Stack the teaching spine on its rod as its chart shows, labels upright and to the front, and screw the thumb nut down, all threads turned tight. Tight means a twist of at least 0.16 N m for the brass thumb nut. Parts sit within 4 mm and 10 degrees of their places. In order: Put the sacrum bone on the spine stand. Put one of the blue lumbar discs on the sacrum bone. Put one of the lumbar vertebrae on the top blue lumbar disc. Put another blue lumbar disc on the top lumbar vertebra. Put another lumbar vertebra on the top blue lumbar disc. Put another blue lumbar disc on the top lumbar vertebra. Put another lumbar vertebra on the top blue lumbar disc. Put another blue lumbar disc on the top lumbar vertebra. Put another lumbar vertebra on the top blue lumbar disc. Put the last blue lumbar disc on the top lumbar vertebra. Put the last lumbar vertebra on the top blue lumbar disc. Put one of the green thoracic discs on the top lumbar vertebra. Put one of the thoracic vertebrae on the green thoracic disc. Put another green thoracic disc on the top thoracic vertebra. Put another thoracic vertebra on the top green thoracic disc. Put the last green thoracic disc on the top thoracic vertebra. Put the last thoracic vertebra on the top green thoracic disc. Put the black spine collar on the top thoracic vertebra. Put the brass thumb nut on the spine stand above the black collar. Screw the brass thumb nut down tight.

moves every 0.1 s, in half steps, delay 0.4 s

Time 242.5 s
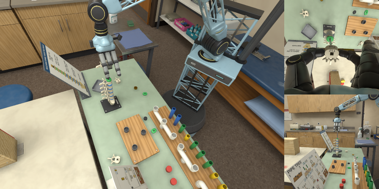C551 R461634409503600494547493412037t500469658i530605672m500530660r470594677e565530439

R501530502492500514500
R503528501486500526500
R503526501482500531500
R503528501481500533500e536468527
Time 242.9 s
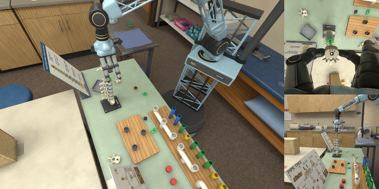C551 R461642409501600493547493412037t500469658i530605672m500530660r470594677e564531439

R501528502483502532500
R503522501483502532500
R504520502483500530500
R502516503486500523500
